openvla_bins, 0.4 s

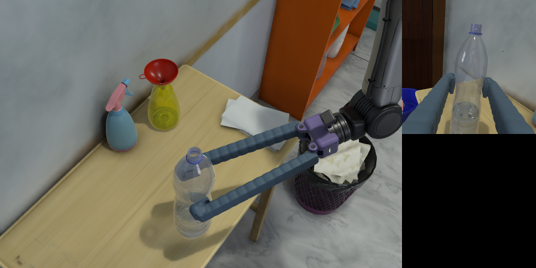R -14 116 946, -92 39 0, -33 -77 55, 71. Camera 1028, 3 -59 -81

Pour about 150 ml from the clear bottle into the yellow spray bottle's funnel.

129 120 116 128 128 128 90
